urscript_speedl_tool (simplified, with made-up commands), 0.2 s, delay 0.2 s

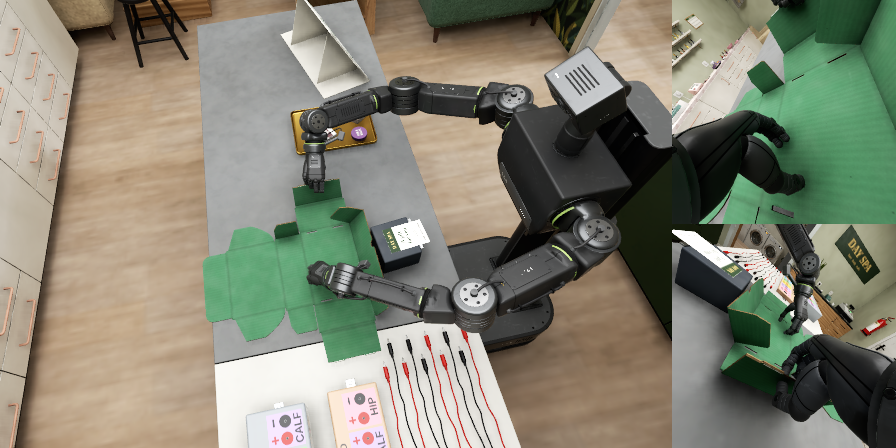R -94 1074 745, 0 99 -15, -2 -15 -99, 0, tips 13 29 90, 17 41 88, 5 40 58, -8 34 49, -18 34 44. L -82 1141 480, -1 100 -1, 73 0 -68, 46, tips 12 -10 105, 20 -69 105, 5 -69 105, -8 -34 55, -17 -33 50. Base. Camera 1156, -4 86 50, 100 4 0

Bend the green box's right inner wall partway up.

right: speedl(in_tool([0.018, 0.079, -0.063, 0.37, 0.01, 0.00]), a=5)
right: rq_move(255)
right: set_thumb([0.000, 0.000, 0.000])
right: set_index([0.000, 0.000, 0.000])
right: set_middle([0.000, 0.000, 0.000])
right: set_ring([-0.005, 0.004, -0.004])
right: set_little([0.000, 0.000, 0.000])
left: speedl(in_tool([0.000, 0.000, 0.000, 0.00, 0.00, 0.00]), a=5)
left: rq_move(87)
left: set_thumb([0.000, 0.000, 0.000])
left: set_index([0.000, 0.000, 0.000])
left: set_middle([0.000, 0.000, 0.000])
left: set_ring([0.000, 0.000, 0.000])
left: set_little([0.000, 0.000, 0.000])
set_base([0.000, 0.000, 0.00])
